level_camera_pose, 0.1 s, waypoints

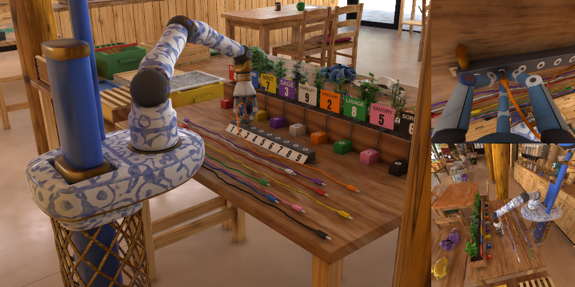R 93 630 1766, 2 95 -30, 5 -30 -95, 6, tips 0 -10 143, 8 7 146, -10 7 145. Base. Camera 1505, -2 38 93, 100 4 0
R523657691502595470505470405006t500500500i500500500m500500500 B500500500

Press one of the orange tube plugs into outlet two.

R523657691503595470505469405034t500521486i471482473m530482473 B499499499
